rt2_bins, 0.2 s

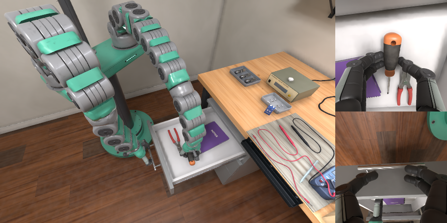R 540 -213 54, 19 28 -94, -82 57 0, 53, tips 0 -35 133, 12 34 134, -12 34 134. L 720 -78 25, 0 0 -100, -69 -73 0, 28, tips 0 22 145, 12 -24 147, -12 -22 147. Camera 846 -421 841, -39 50 -77, 82 57 -4

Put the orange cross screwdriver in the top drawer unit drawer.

0 128 128 128 128 128 128 148 128 128 128 128 128 128 128 128 128 128 128 130 128 128 128 195 128 130 128 128 126 128 128 126 128
